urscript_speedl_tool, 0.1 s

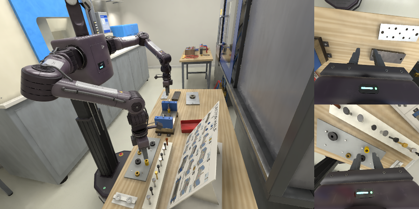R -116 537 497, 0 100 0, 28 0 -96, 34. L 35 534 1143, 0 100 0, 24 0 97, 40. Base. Camera 624, -5 49 87, 99 10 0

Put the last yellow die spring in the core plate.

speedl(in_tool([-0.002, 0.007, 0.046, 0.00, 0.00, 0.00]), a=5) # right
rq_move(176) # right
speedl(in_tool([0.000, 0.000, 0.000, 0.00, 0.00, 0.00]), a=5) # left
rq_move(163) # left
set_base([0.000, 0.000, 0.00])
